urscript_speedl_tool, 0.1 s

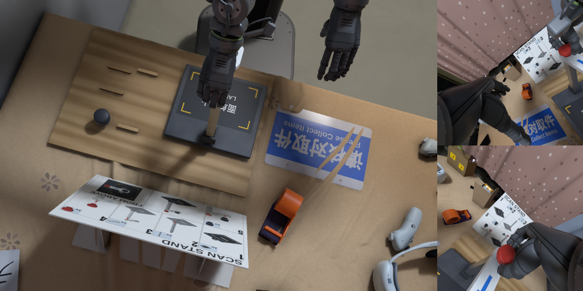R 79 832 385, -1 100 1, -20 1 -98, 41, tips 11 13 104, 17 66 105, 3 66 106, -11 60 102, -23 61 92. L 286 766 447, 0 100 0, 8 0 100, 81, tips 13 10 103, 18 -89 104, 3 -90 105, -11 -90 102, -24 -88 86. Base. Camera 1164, 9 95 30, 100 -9 0

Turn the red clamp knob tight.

speedl(in_tool([0.005, 0.001, 0.002, 0.08, 0.00, -1.89]), a=5) # right
rq_move(127) # right
set_thumb([0.011, 0.007, 0.000]) # right
set_index([0.000, 0.000, 0.000]) # right
set_middle([-0.003, -0.007, -0.010]) # right
set_ring([0.000, 0.022, 0.000]) # right
set_little([0.000, 0.022, 0.000]) # right
speedl(in_tool([0.000, 0.000, 0.000, 0.00, 0.00, 0.00]), a=5) # left
rq_move(0) # left
set_thumb([0.000, 0.000, 0.000]) # left
set_index([0.000, 0.000, 0.000]) # left
set_middle([0.000, 0.000, 0.000]) # left
set_ring([0.000, 0.000, 0.000]) # left
set_little([0.000, 0.000, 0.000]) # left
set_base([0.000, 0.000, 0.00])
